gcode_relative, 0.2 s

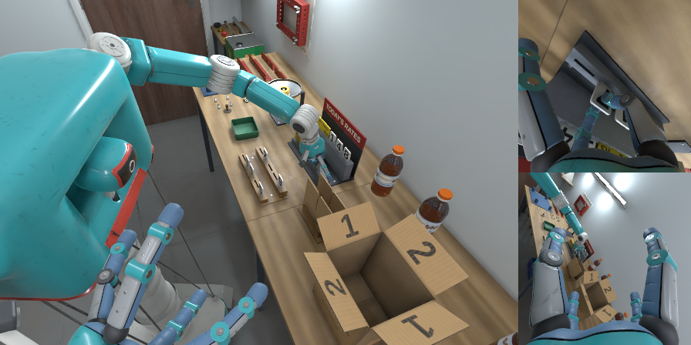R 349 -258 521, 37 93 -7, 93 -37 2, 126, tips 0 -73 123, 72 0 123, 0 72 123, -72 0 123. L 597 355 63, 30 14 -94, -87 -36 -33, 0, tips 0 3 121, 96 0 108, 0 -11 125, -96 0 108. Base. Camera 425 -378 779, -3 69 -73, 100 3 -1

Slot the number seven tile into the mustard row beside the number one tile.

T2 G91 G1 X0.0 Y0.0 Z0.0 A0.0 B0.0 C0.0 S17.5
T2 M100 (thumb) 0.0 8.7 1.5
T2 M100 (middle) 0.0 -7.0 1.8
